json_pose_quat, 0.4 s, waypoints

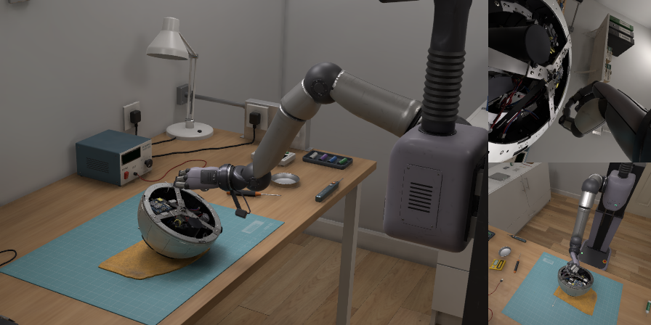R 683 -91 916, 85 -31 -43, 47 83 31, 0, tips 15 32 90, 16 45 92, 5 36 59, -8 35 53. Camera -300 1353 1643, 46 -82 -36, -87 -50 2
{"arm": {"position": [0.683, -0.091, 0.916], "rotation": [0.532, 0.294, 0.794, 0.000], "gripper": 0.000, "thumb": [0.015, 0.032, 0.090], "index": [0.016, 0.045, 0.092], "middle": [0.005, 0.036, 0.059], "ring": [-0.008, 0.035, 0.053]}}

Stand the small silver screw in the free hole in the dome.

{"arm": {"position": [0.691, -0.091, 0.899], "rotation": [0.519, 0.293, 0.803, 0.006], "thumb": [0.015, 0.034, 0.089], "index": [0.016, 0.043, 0.091], "middle": [0.005, 0.036, 0.060]}}
